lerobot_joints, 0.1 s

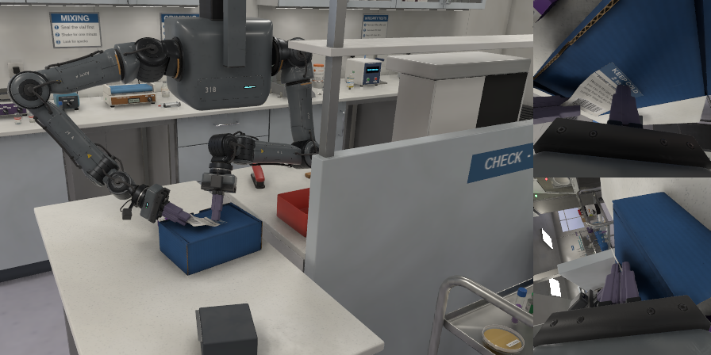R joints 43 83 -121 124 39 10 -47, 307 -238 118, 66 67 -34, -24 -24 -94, 4. L joints 17 5 -73 111 6 -89 35, 313 -146 110, 39 -27 -88, 57 82 0, 0. Torso joints 558. Base. Camera 1504 -616 725, -82 44 -36, 46 89 3
{"right_j1.pos": 42.7, "right_j2.pos": 82.6, "right_j3.pos": -121.1, "right_j4.pos": 124.0, "right_j5.pos": 39.1, "right_j6.pos": 10.1, "right_j7.pos": -47.3, "right_grip.pos": 5, "left_j1.pos": 16.9, "left_j2.pos": 5.5, "left_j3.pos": -73.2, "left_j4.pos": 110.9, "left_j5.pos": 6.4, "left_j6.pos": -88.8, "left_j7.pos": 34.7, "left_grip.pos": 0, "t1.pos": 558.3, "forward.pos": 0.0, "left.pos": 0.0, "turn_left.pos": 0.0}

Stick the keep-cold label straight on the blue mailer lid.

{"right_j1.pos": 42.8, "right_j2.pos": 82.9, "right_j3.pos": -121.1, "right_j4.pos": 124.2, "right_j5.pos": 38.9, "right_j6.pos": 10.1, "right_j7.pos": -47.3, "right_grip.pos": 17, "left_j1.pos": 16.7, "left_j2.pos": 5.5, "left_j3.pos": -73.3, "left_j4.pos": 110.3, "left_j5.pos": 6.4, "left_j6.pos": -88.4, "left_j7.pos": 34.6, "left_grip.pos": 0, "t1.pos": 557.9, "forward.pos": 0.1, "left.pos": 0.1, "turn_left.pos": 0.0}
